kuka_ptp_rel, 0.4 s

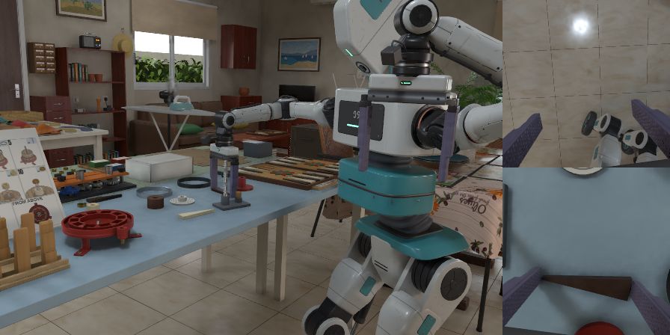R joints 58 88 -65 106 87 -84 7, 371 -479 15, 0 0 -100, 19 -98 0, 128. L joints 145 74 -115 101 -69 115 -117, 360 420 271, 0 0 -100, 56 -83 0, 128. Torso joints 290. Base. Camera 923 1039 427, -39 -90 -20, -92 39 3

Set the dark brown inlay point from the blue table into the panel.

R: PTP_REL {A1 0.74, A2 0.22, A3 0.82, A4 0.24, A5 0.53, A6 -1.47, A7 -0.01}
